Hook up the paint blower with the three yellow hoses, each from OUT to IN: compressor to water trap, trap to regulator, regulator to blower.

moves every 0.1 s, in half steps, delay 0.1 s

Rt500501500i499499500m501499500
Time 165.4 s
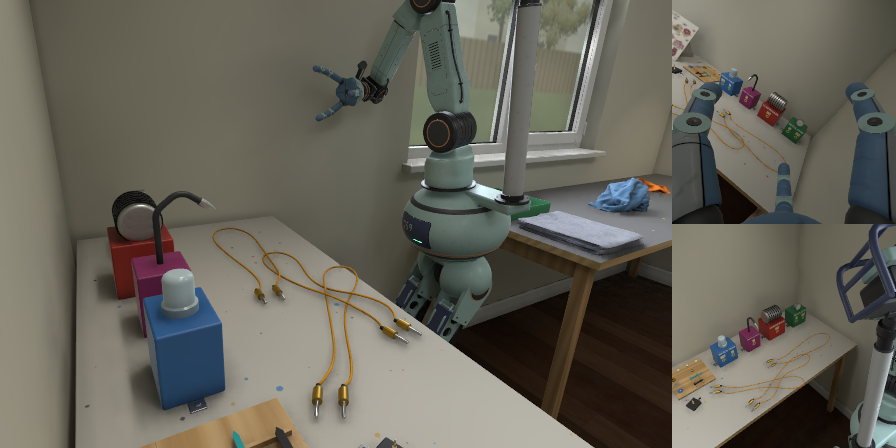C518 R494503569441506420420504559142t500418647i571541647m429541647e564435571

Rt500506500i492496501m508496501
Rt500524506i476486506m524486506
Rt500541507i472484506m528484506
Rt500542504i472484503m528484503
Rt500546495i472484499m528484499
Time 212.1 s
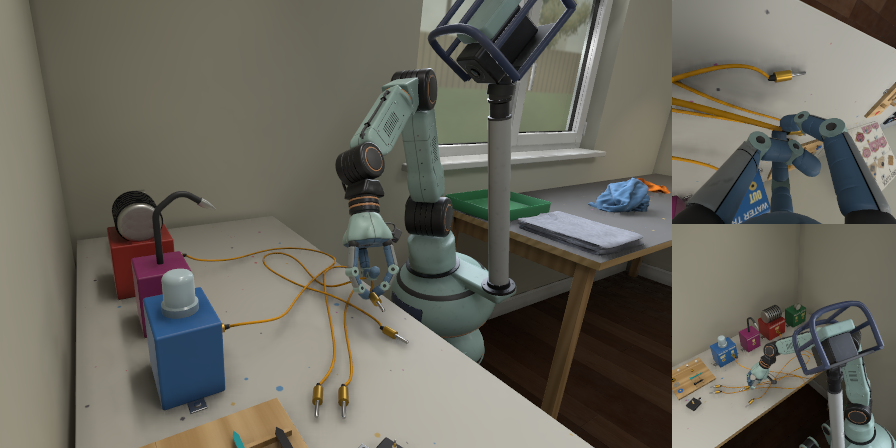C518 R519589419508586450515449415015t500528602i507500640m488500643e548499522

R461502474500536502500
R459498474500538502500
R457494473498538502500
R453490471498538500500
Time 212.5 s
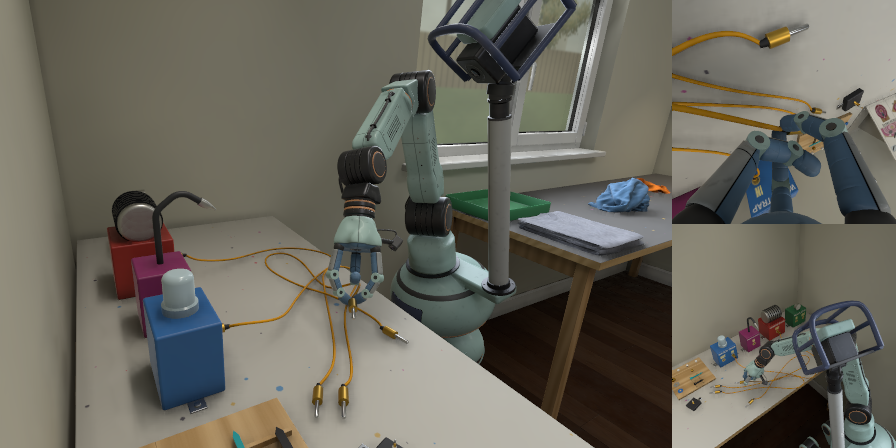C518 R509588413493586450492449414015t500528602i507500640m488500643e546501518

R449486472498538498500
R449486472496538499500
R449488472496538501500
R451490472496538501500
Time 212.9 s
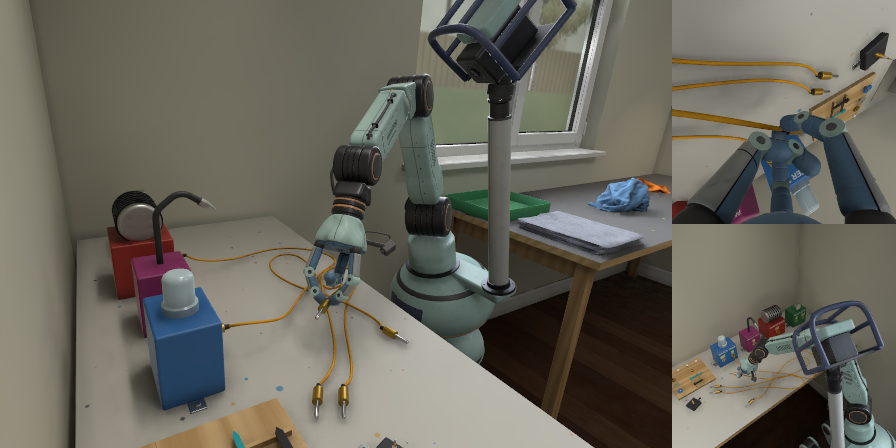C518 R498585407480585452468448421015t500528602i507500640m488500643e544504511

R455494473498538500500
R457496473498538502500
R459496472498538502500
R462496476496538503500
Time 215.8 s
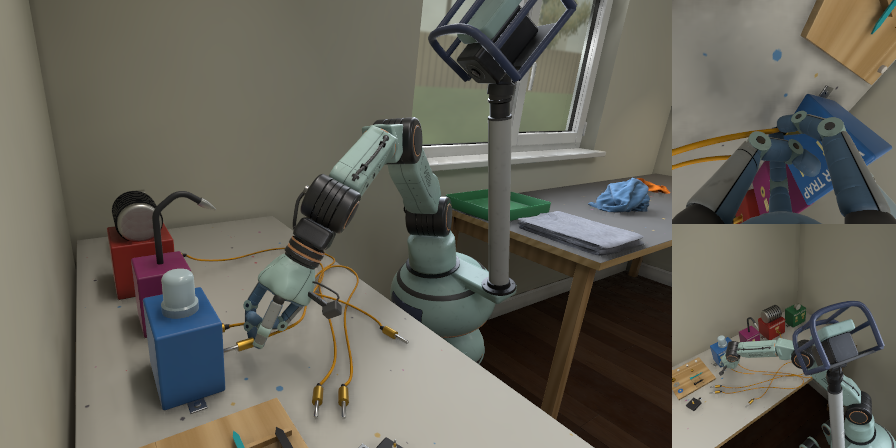C518 R472596391456587478422450461016t500528603i506497638m487497642e534527483

R491502495
R487500494
hold
hold
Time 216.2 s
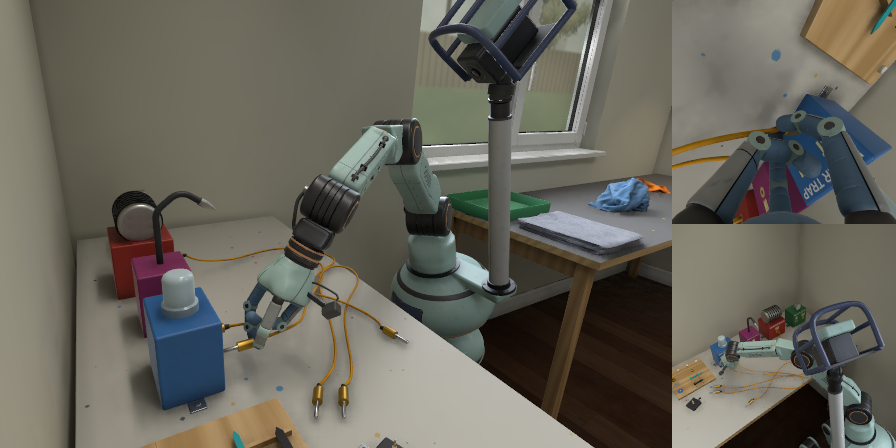C518 R472596390456587478422451461017t500528601i506495637m487495641e534527482

hold
R500502502
R509502507
R516502510
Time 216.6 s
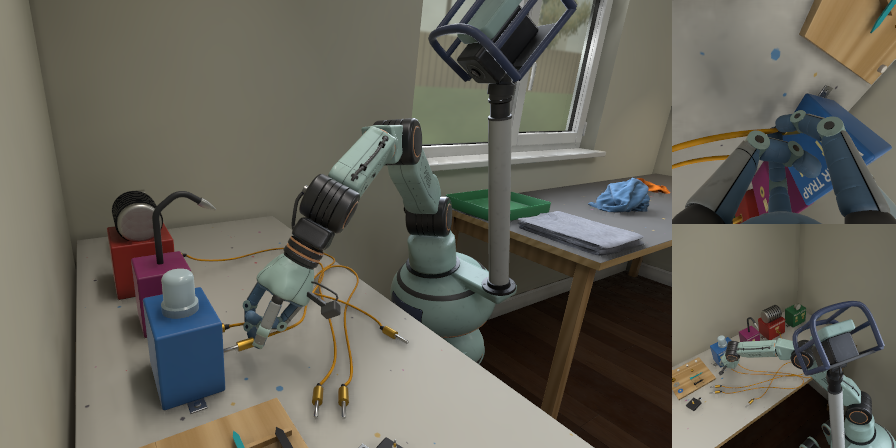C518 R472596391456587478422450461016t500528601i506497638m487496642e534526483

R518500511
R513500508
hold
hold
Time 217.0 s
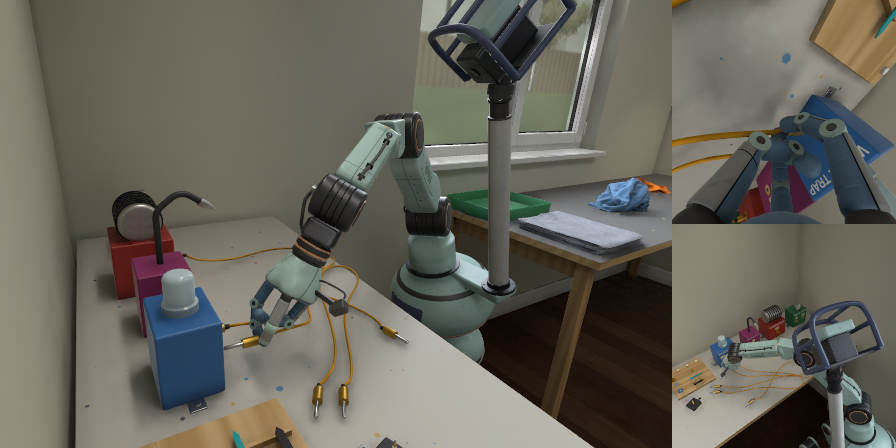C518 R475597393456587477422450461015t500528601i506500639m487500643e536524485

hold
R497500496502496500500
R493500493502494500500
R489500492
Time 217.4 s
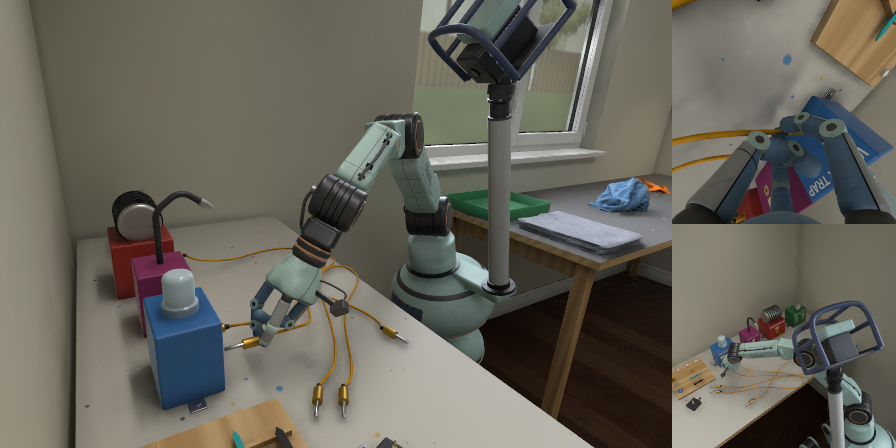C518 R474597392456587477423451459015t500528601i506500639m487500643e535525484

R489500494500498498500
R489500494
R491500493
R493500495
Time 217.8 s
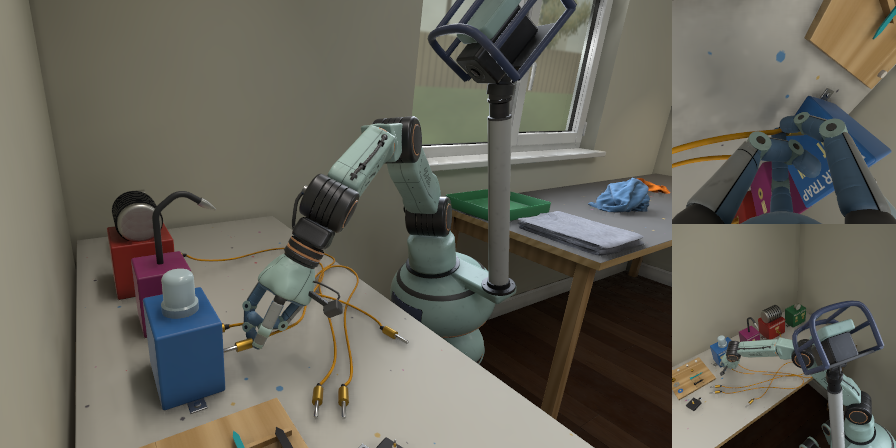C518 R472597391457587477423451458015t500528602i506500639m487500643e534527483

hold
hold
hold
R493500497498500502500
R485500492499500504500
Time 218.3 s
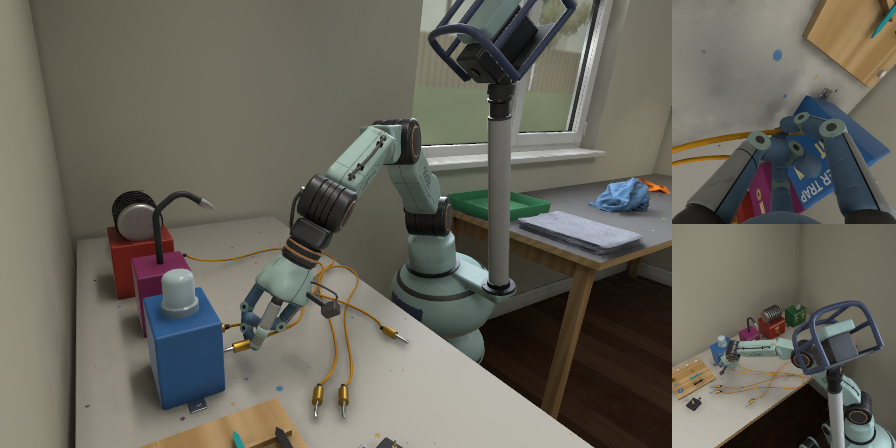C518 R471597390457587476424451458015t500528601i506500639m487500643e534527483

R478500487499498504500
R473500484497498505500
R469502483
R467500483497500505500
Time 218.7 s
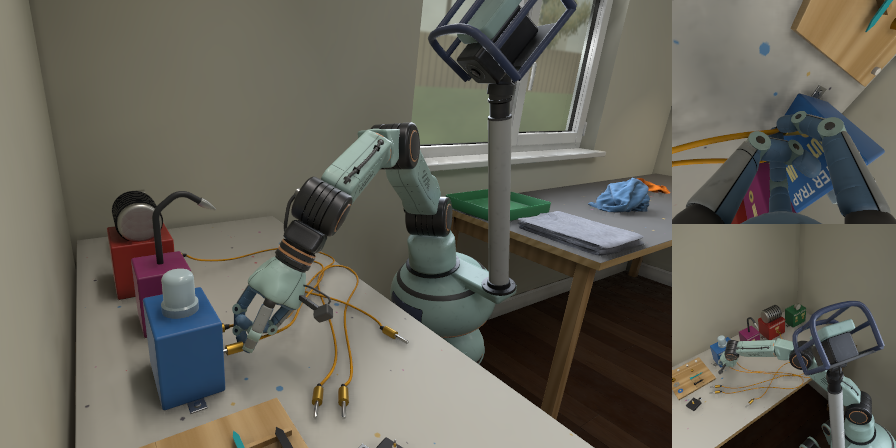C518 R468596388455586475425448458018t500528602i505494637m487494641e532530480

R465502482t500500499
R462504480
R467504483
R467504485t500500501m513509498
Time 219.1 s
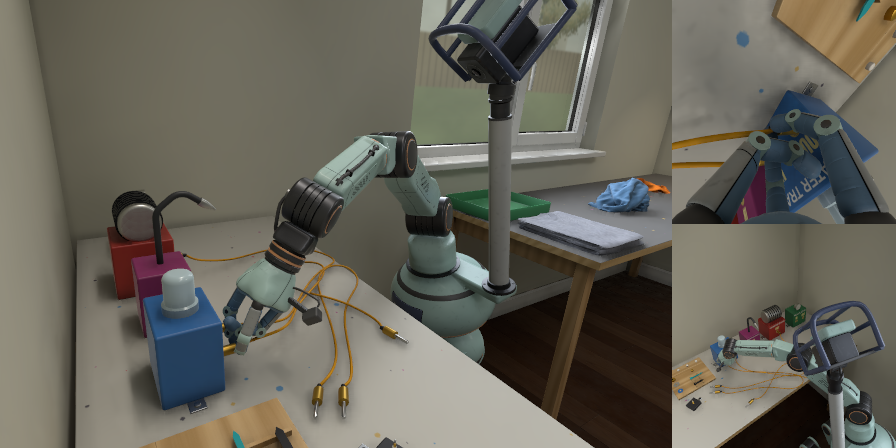C518 R464596385454585475426447459024t500528601i505488633m486487638e531535478

R478504489t500500502
R492506499i492509500
R503506506
R512504510
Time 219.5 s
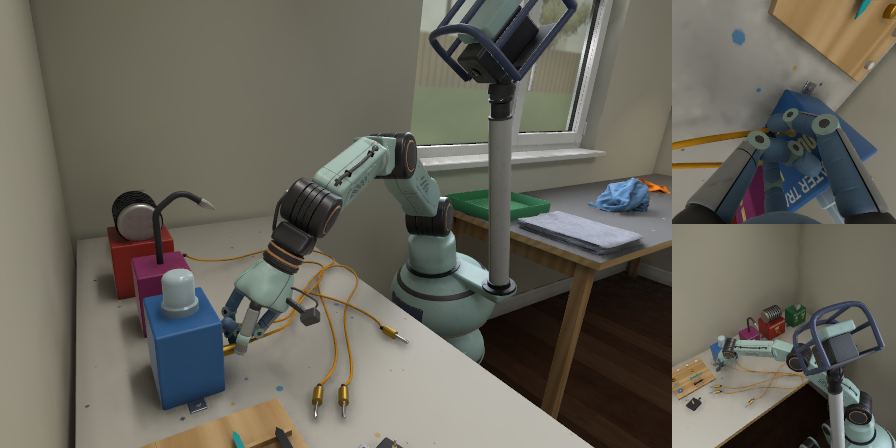C518 R464596386454585474426447459022t500528602i506489634m487489638e531533479

R516504510
R514504510t500500499i489501495m513505496
R510502509i488498493m514501494
Ri488498493m514500494
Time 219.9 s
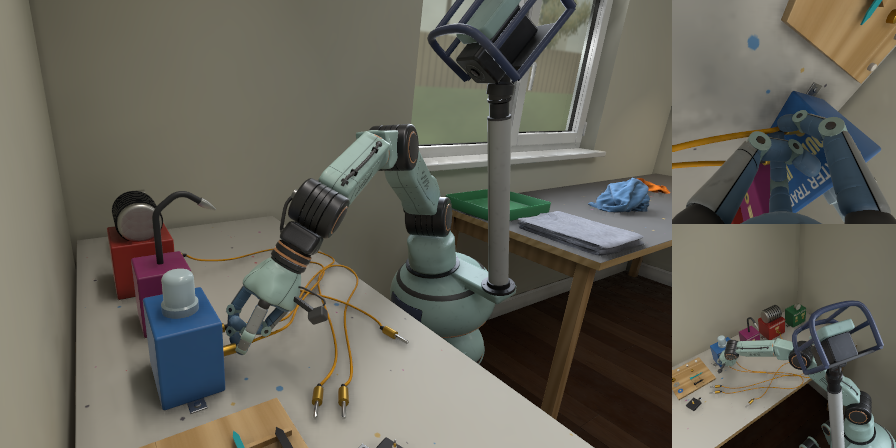C518 R466597387453585474426447459015t500528602i507499639m488498642e532530481

Ri488498493m514500494
Ri488500493m514501494
Rt500500501i509505504m496504499
Ri512506501m490504498
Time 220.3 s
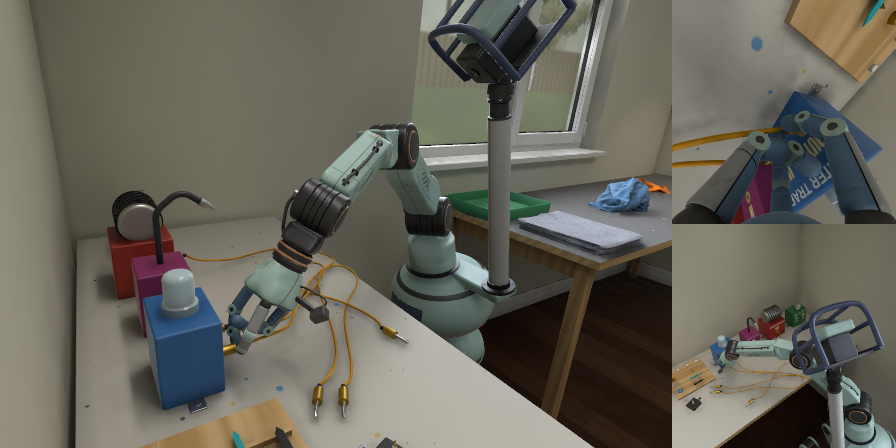C518 R467597388454585474426447459016t500528602i508501640m488500643e532529481

R502500500i511504499m489503498
Ri512505500m489504498
Ri507506504m496506503
Rt500500499i501504505m501506505
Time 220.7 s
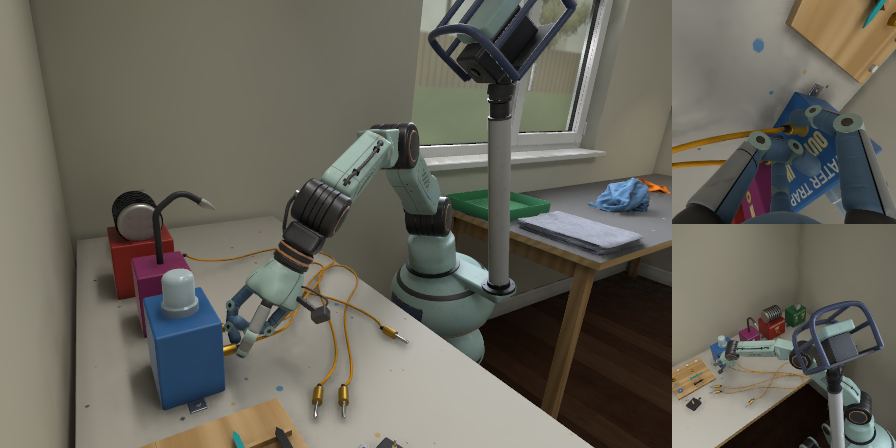C518 R467597388454585474426447459033t500528603i521507641m477505641e533529481

Ri497503504m505504504
Rt500500499i497501503m504502503
Ri498501502m503501502
hold
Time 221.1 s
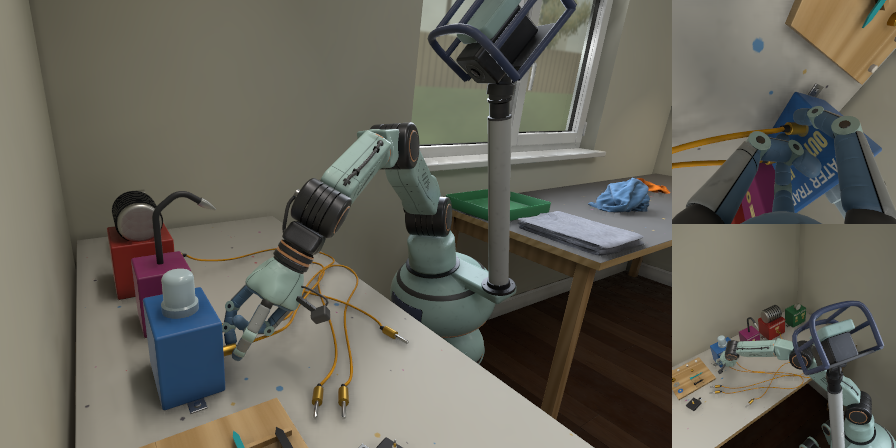C518 R467597388454585474426447459032t500528601i519510646m481510646e533529481

Rt500500501
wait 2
R509484505500498500500
R518466511502494500500
R532454519502486500500
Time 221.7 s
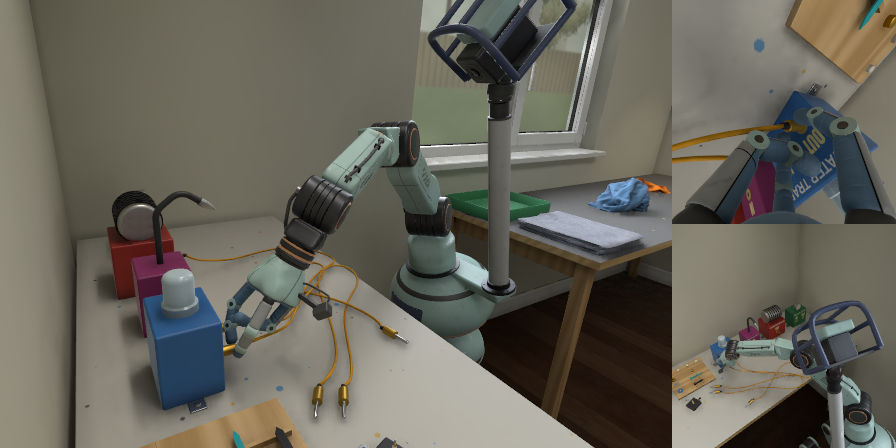C518 R469593389454585473427447457031t500528602i519511646m482510647e534527483

R540450524502474500500
R540464524502468498500
R534484523502464498500
R528496520502462498500
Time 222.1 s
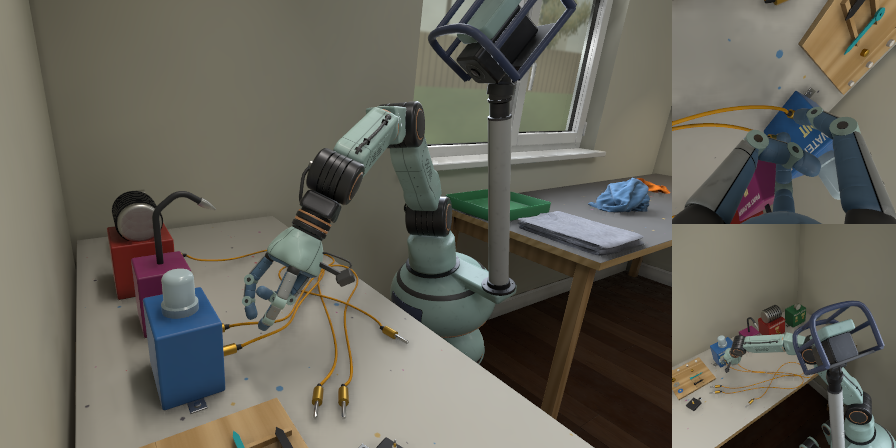C518 R477586394462585465438448441031t500528602i519511646m482510647e537516493

R525502518502464498500
R527506516504464497500
R527508516504464497500
R527508516502464498500
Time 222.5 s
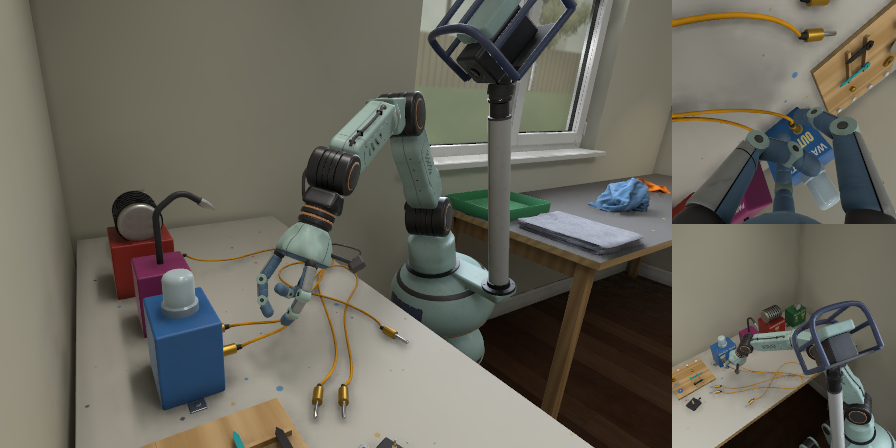C518 R483587397474586457456450426031t500528602i519511646m482510647e538512499

R529510517502462498500
R534508521502462500500
R538506524502462500500
R543502525500462500500
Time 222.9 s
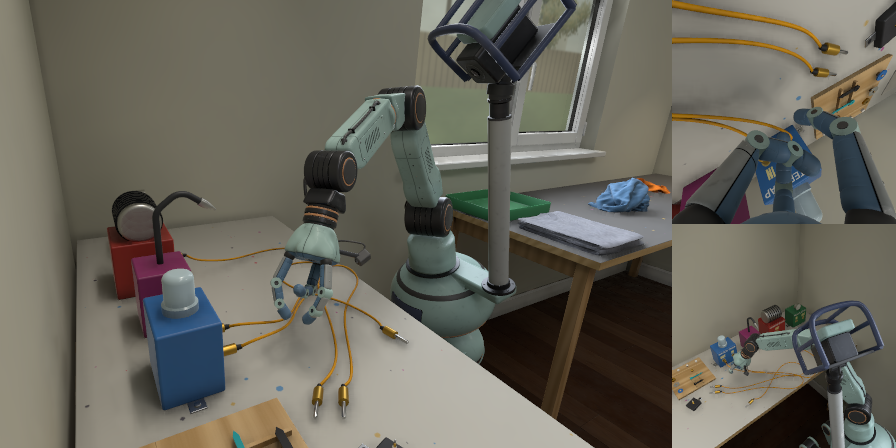C518 R491588402487587452478451416031t500528602i519511646m482510647e539509504

R547500527500462500500
R549498528500464500500
R550498530500464500500
R545502529500462500500
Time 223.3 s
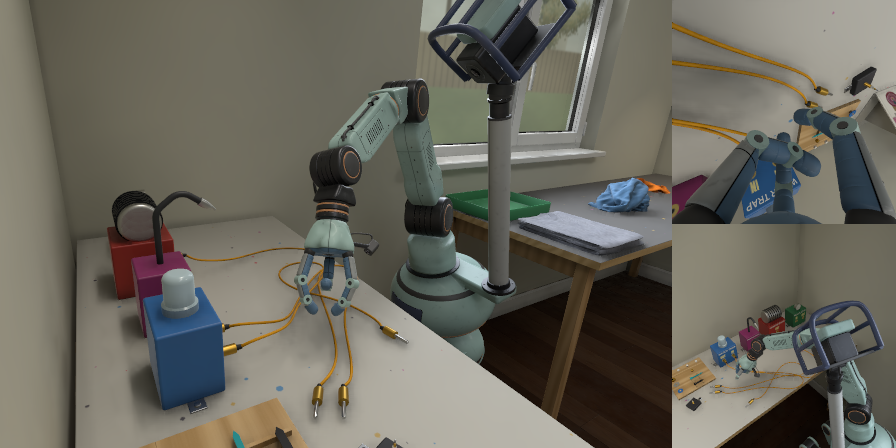C518 R502588408500587450503450413031t500528602i519511646m482510647e541505511

R541504528500462498500
R539504528500462498500
R537504526500462498500
R534506525500462498500
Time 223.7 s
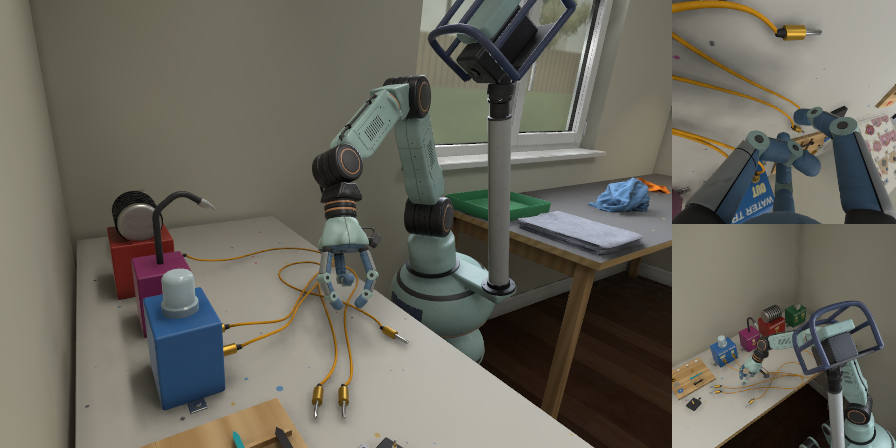C518 R511589414515586451526449418031t500528602i519511646m482510647e543503514

R533508525498462498500
R533508525497464496500
R533508525497464496500
R532506523498466498500
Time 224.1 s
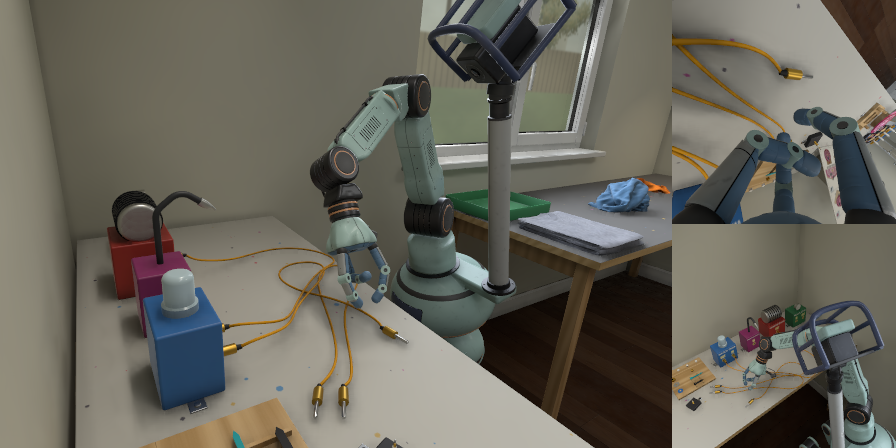C518 R519591420530585456547447429031t500528602i519511646m482510647e542503515

R528506520498472498500
R521504517498478498500
R514504512498486498500
R507502505500492498500
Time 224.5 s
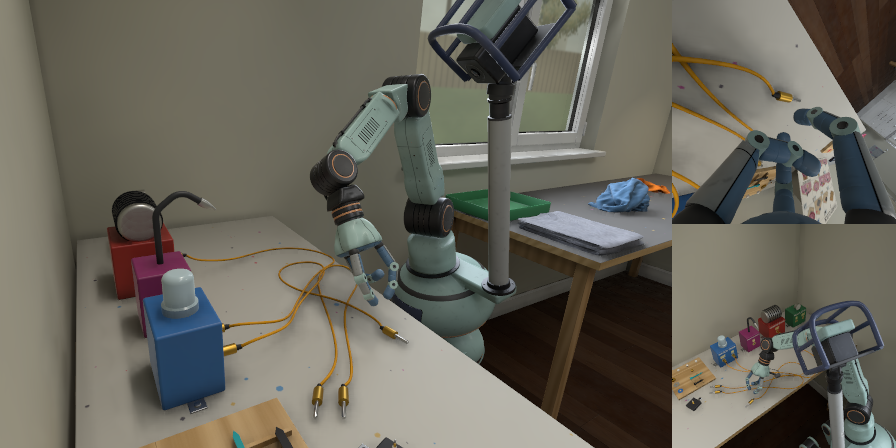C518 R524591424537583460557445439031t500528602i519511646m482510647e543503516

R502500502
hold
hold
R502520498
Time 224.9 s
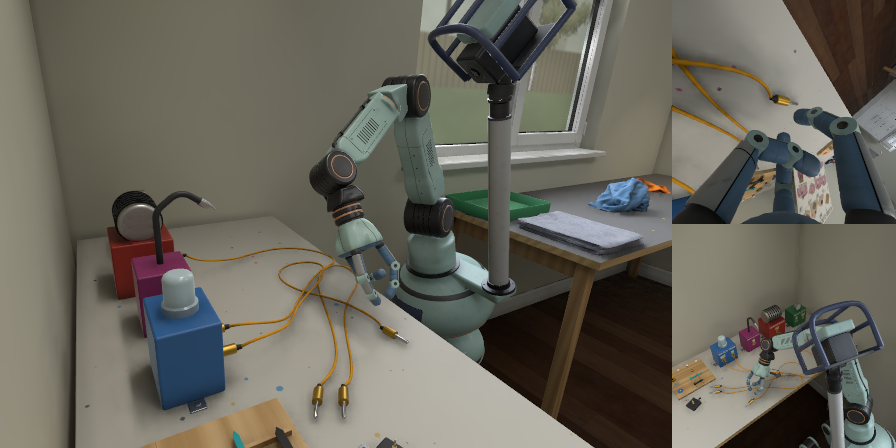C518 R524591424538583461558445440031t500528602i519511646m482510647e542503515

R505540493
R507556493
R507560495500502502500
R505548495
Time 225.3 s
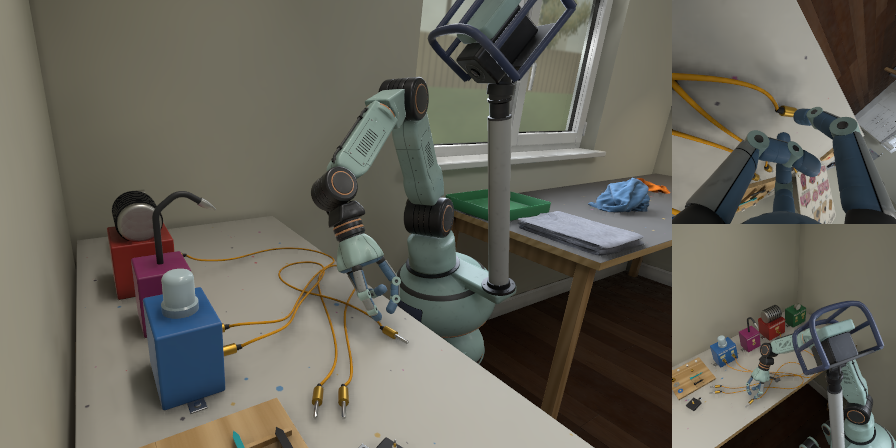C518 R525602423538584460558445440031t500528602i519511646m482510647e540505511

R504532499
R500514500
hold
hold
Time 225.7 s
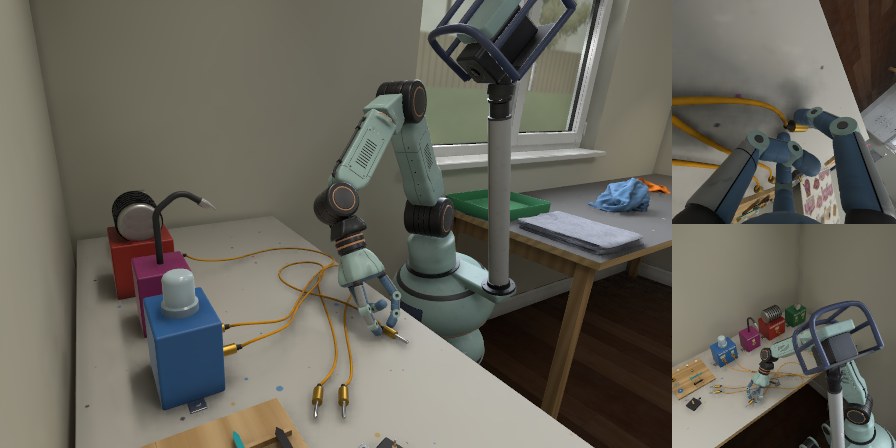C518 R525607423538584460558445439031t500528602i519511646m482510647e539506510

hold
Ri486492497m515492496
Ri480489489m520489489
Ri480489488m520489488
Ri481490486m519490486
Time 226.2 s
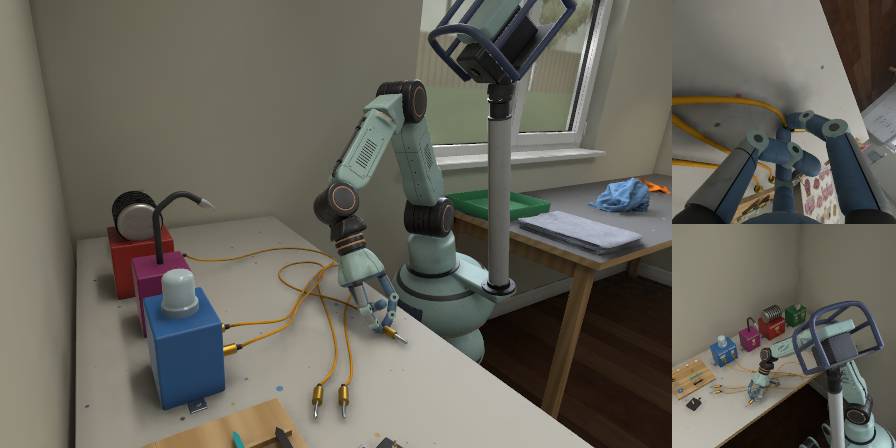C518 R525607423537584460558445439016t500528602i510502643m491502643e539506510

R500502500i479494486m520493486
Ri478498486m522497485
hold
hold
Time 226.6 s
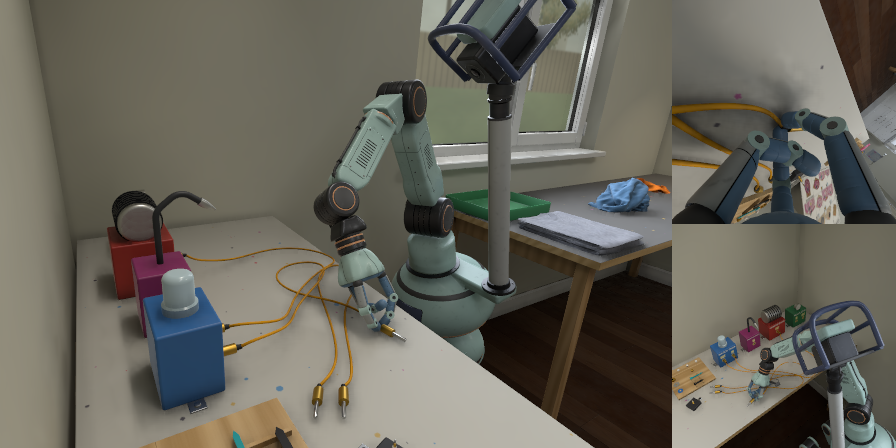C518 R526607423538584460558445439015t500528603i510499641m492500641e539506510

Rm521498486
hold
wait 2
R500500500
hold
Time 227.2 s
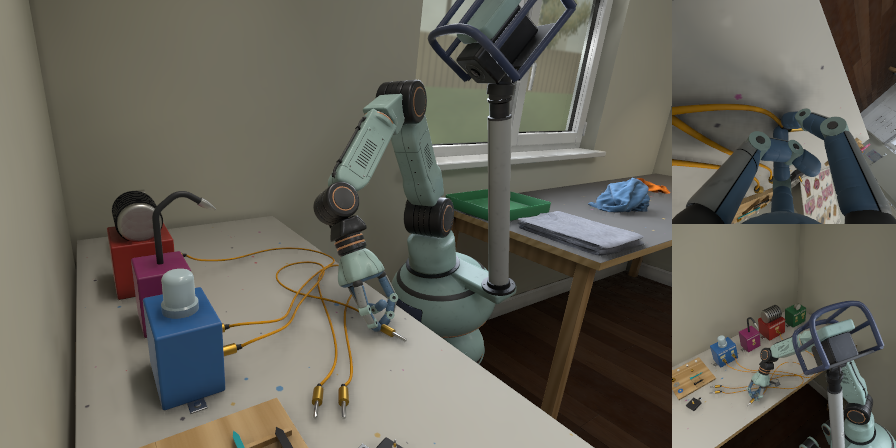C518 R526607423538584460558445439015t500528602i510500641m492500641e539506510

hold
hold
hold
hold
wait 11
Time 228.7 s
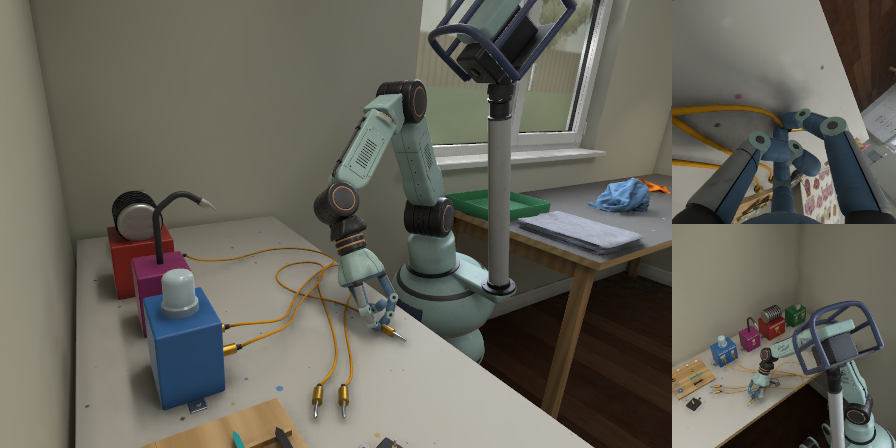C518 R526607423538584460558445439015t500528603i510500641m492500641e539506510

R498482500
R496460503500502500500
R484436513500508500500
R468426528500514500500
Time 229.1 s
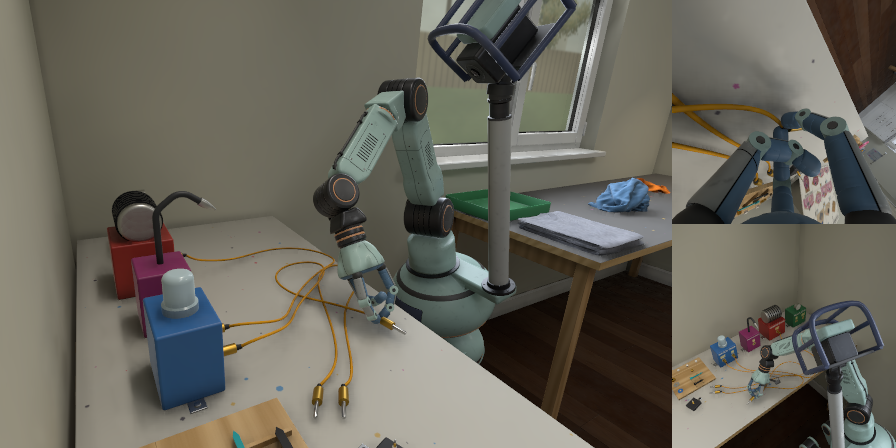C518 R524599424536584459556445438015t500528602i510499641m492500641e541504514

R448442543500524500500
R432466556500532498500
R425488563500536498500
R422502566500536500500
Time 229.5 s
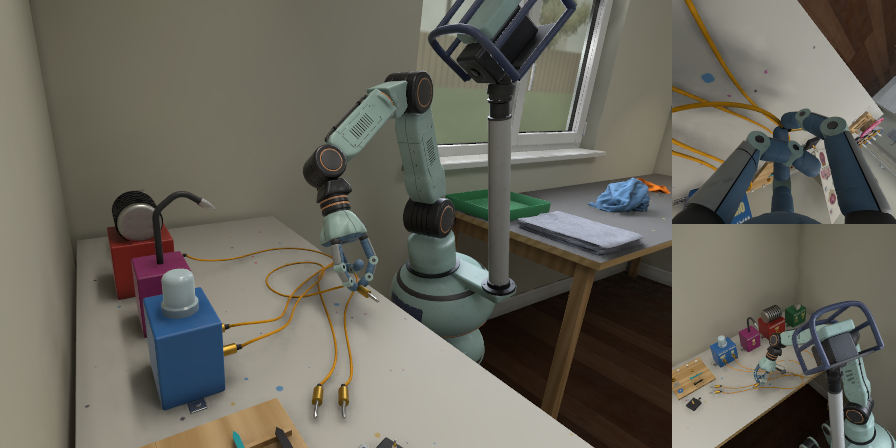C518 R510590435527583452541445427015t500528602i510499641m492500641e545500523

R422508566500536502500
R422508566500536502500
R420506568502538502500
R420500566502536502500
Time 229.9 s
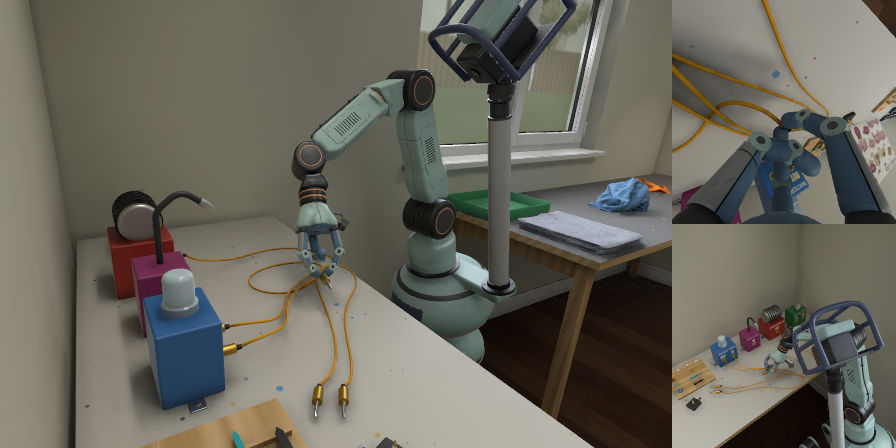C518 R492592449513583446519445419015t500528602i510499641m492500641e546499527

R420494566500536500500
R420492566500536500500
R420490566502536502500
R422488566502534502500
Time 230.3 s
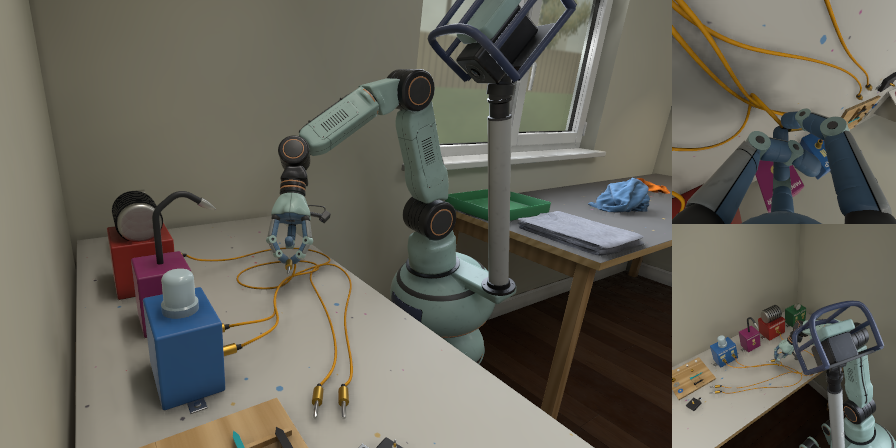C518 R473590462498583445497445417015t500528602i510499641m492500641e545499528

R420486566500536502500
R421486564500536502500
R422488566500536502500
R420490568500536500500
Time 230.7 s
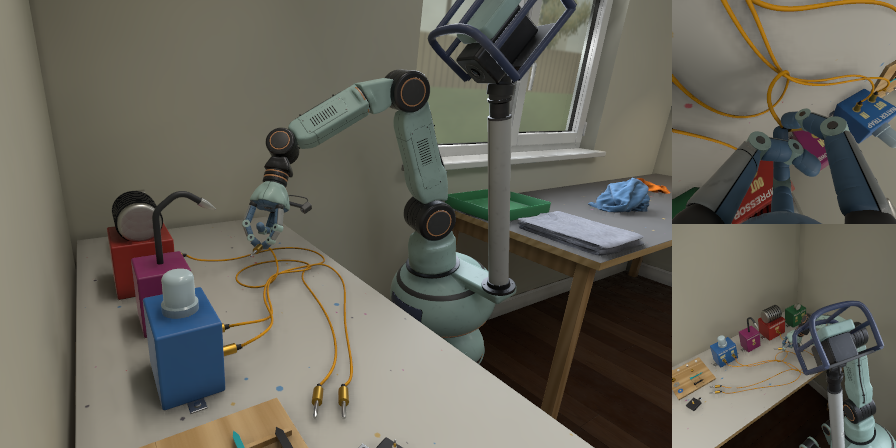C518 R455587476483583447476444420015t500528602i510500641m492500641e542500529

R418492568500536500500
R420494566500536502500
R420496566500536502500
R422496566500536502500
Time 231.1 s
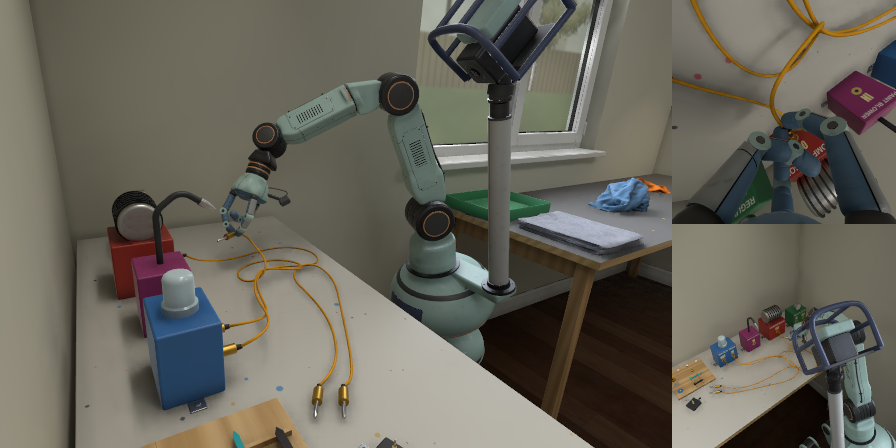C518 R437585490470583453455444430015t500528602i510500641m492500641e536502530

R420496566500536502500
R420496566500536502500
R422496566500536502500
R424496565498536502500
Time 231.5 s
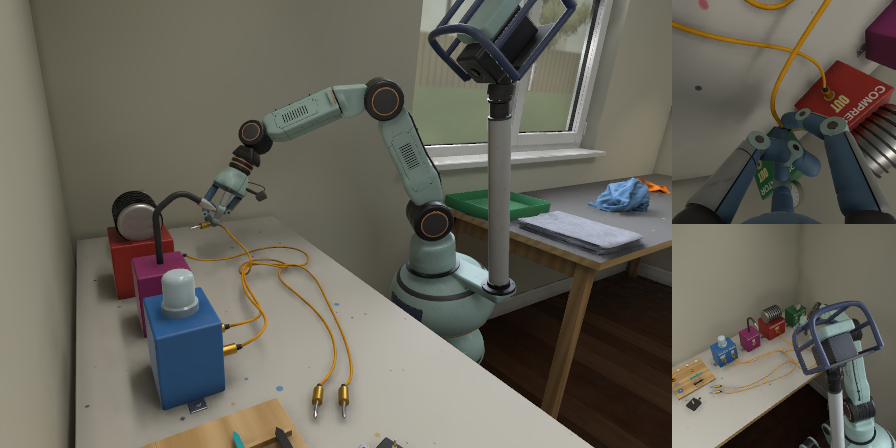C518 R418585505458583463438444445015t500528602i510499641m492500641e527506531

R431496558498532502500
R441496548499526504500
R454496538501520504500
R470498525500514502500
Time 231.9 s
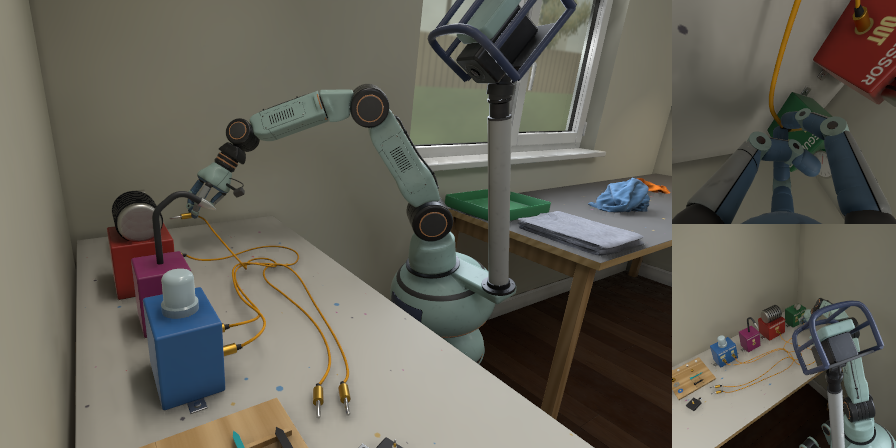C518 R405584516450582471429443459015t500528602i510499641m492500641e520510533

R486498512
R497500505
hold
R500500500500502500500
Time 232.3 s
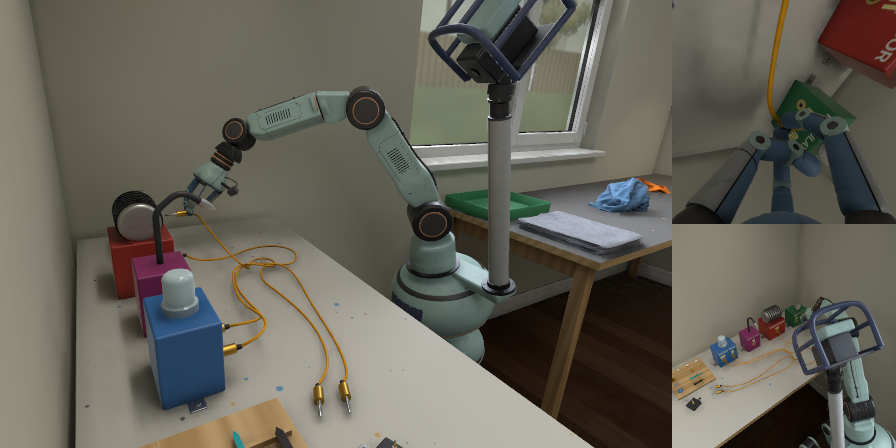C518 R403584517449582472428442461015t500528602i510499641m492500641e519511533

hold
hold
R500518500500498502500
R498536502498496502500
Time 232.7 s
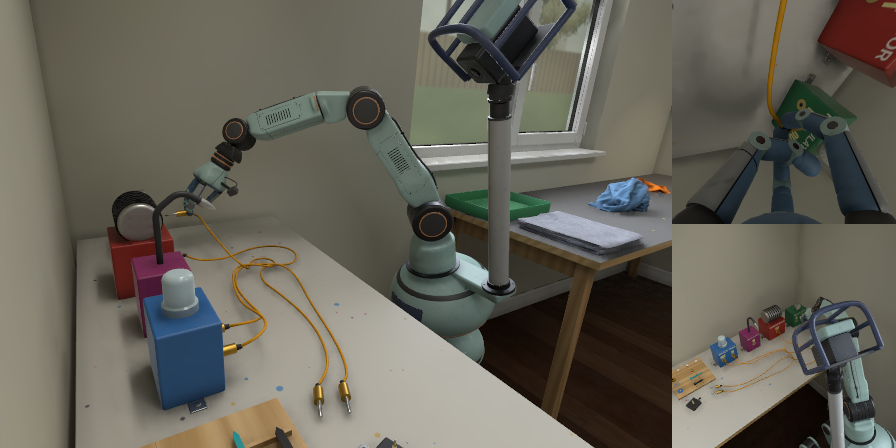C518 R403585517449581473428442461015t500528602i510499641m492500641e518511533

R496550501498496502500
R494554499498496502500
R487542494
R480526491
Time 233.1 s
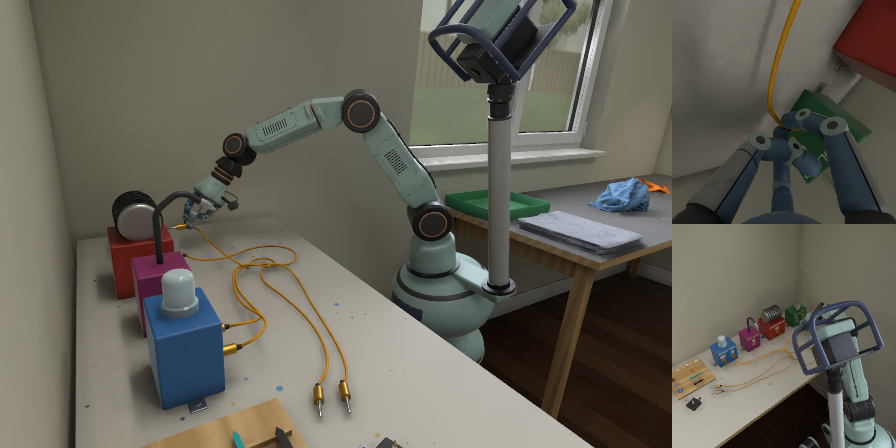C518 R401595517448580470430440460015t500528602i510499641m492500641e514514533

R482510491
R487502492
R489500494
R491500493
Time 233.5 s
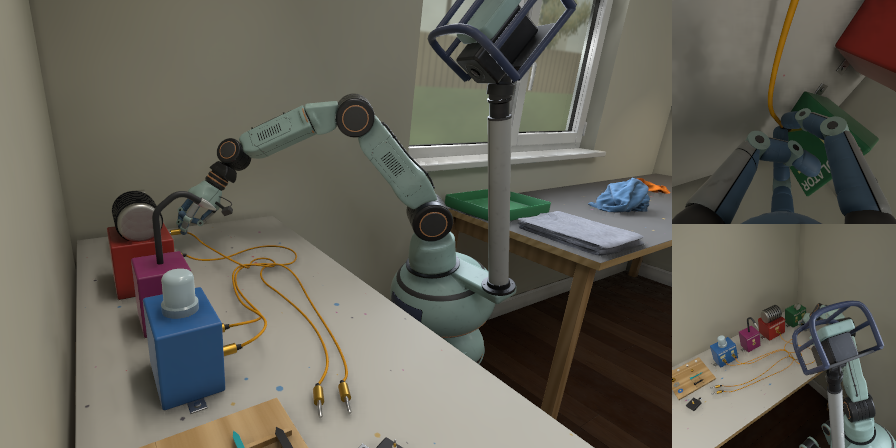C518 R398596515448580470430441460015t500528602i510499641m492500641e511517533

R493500495
hold
R500500500500498502500
hold
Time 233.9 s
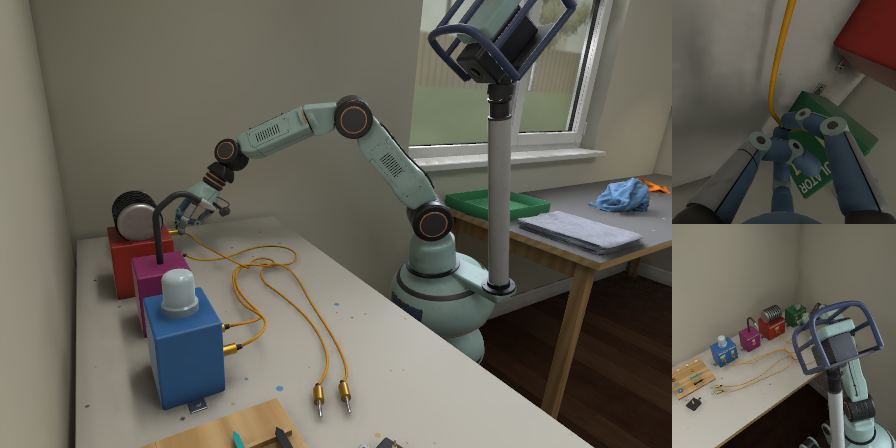C518 R397597514448580470431440460015t500528602i510500641m492500641e511517533

R500500500500500500500t500500499
R500500500
Rt500500501
Rt500500501
R493500495
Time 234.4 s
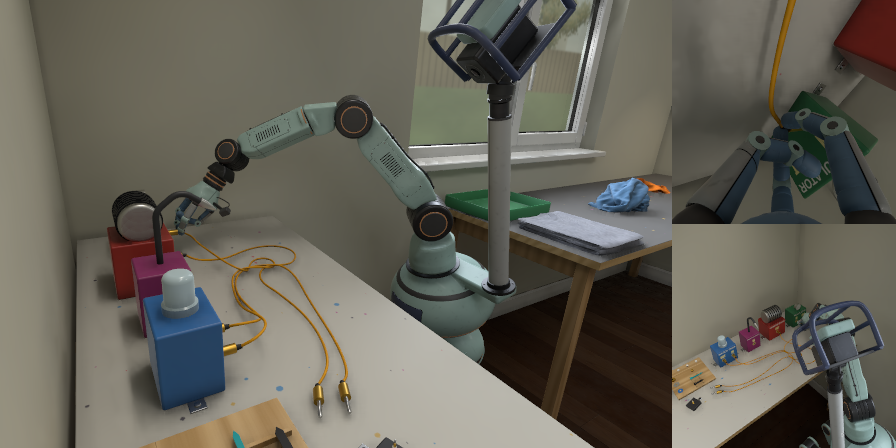C518 R397597514448580470431440460015t500528602i510500641m492500641e511517533

R484500490
R478500487
R473500484
R470502481
